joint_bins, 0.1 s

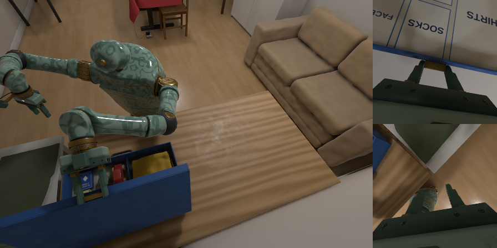R joints 151 68 -101 121 -113 127 10, 453 -307 983, 11 0 -99, 0 -100 0, 54. L joints 129 22 -70 74 77 -129 -71, 734 241 1188, 77 50 -38, -55 84 0, 50. Torso joints 136. Base. Camera 755 485 1677, -53 -11 -84, -26 97 4

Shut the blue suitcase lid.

128 128 128 128 128 128 128 125 128 128 129 132 135 120 135 106 128 128 128 128
